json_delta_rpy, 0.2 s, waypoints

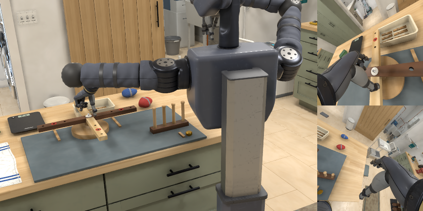R 466 -45 1353, 0 0 -100, 100 0 0, 96, tips 15 -12 123, 21 106 124, 4 106 125, -13 107 122, -28 104 102. L 528 528 1019, 1 0 -100, -78 -63 0, 58, tips 15 2 124, 15 -100 125, 6 -43 74, -10 -40 66, -22 -39 59. Base. Camera -1292 456 1771, 91 -13 -38, -16 -99 -5

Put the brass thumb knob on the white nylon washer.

{"right": {"position": {"x": -0.1, "y": -0.2, "z": 0.0}}, "left": {"position": {"x": 0.1, "y": 0.2, "z": 11.8}, "rotation": {"roll": 0.0, "pitch": 0.1, "yaw": 0.0}, "grip": 0.70, "thumb": {"thumb_x": 0.4, "thumb_y": 9.4, "thumb_z": -0.3}, "index": {"index_x": 0.0, "index_y": -5.0, "index_z": -2.0}, "middle": {"middle_x": 0.0, "middle_y": -0.2, "middle_z": -0.3}, "ring": {"ring_x": 0.0, "ring_y": 0.0, "ring_z": 0.2}, "little": {"little_x": 0.2, "little_y": 0.0, "little_z": 0.0}}}
